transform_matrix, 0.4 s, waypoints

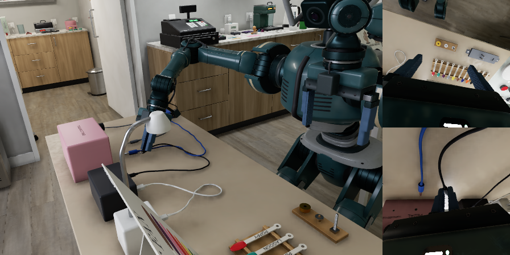R 523 -279 42, 47 18 -86, -36 93 0, 10. L 340 241 231, 0 0 -100, 0 100 0, 110. Base. Camera 859 565 484, -48 -79 -39, -84 54 -6
right matrix: -0.807 -0.358 0.470 0.523 -0.309 0.934 0.181 -0.279 -0.503 0.000 -0.864 0.042; gripper: 0.010
left matrix: -1.000 -0.001 0.000 0.340 -0.001 1.000 0.000 0.241 0.000 0.000 -1.000 0.231; gripper: 0.110
base: 0.000 0.000 0.000

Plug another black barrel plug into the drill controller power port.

right matrix: -0.862 -0.069 0.502 0.562 -0.060 0.998 0.034 -0.292 -0.503 -0.001 -0.864 0.047; gripper: 0.000
